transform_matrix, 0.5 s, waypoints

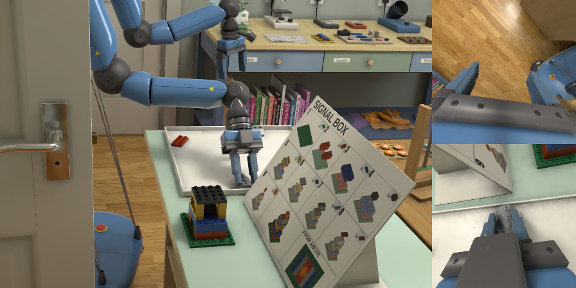R 558 -376 25, 18 -65 -74, -96 -27 0, 31. L 521 342 80, 14 0 -99, -68 -73 -10, 94. Base. Camera 470 -1627 673, 0 91 -41, 100 3 7
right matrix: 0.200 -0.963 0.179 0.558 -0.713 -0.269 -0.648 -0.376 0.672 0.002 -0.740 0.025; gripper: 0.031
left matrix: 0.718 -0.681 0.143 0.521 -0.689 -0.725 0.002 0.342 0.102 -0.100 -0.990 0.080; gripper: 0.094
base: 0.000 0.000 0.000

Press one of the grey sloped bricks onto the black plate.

right matrix: 0.165 -0.975 0.150 0.551 -0.722 -0.223 -0.655 -0.345 0.672 0.000 -0.741 0.044; gripper: 0.000
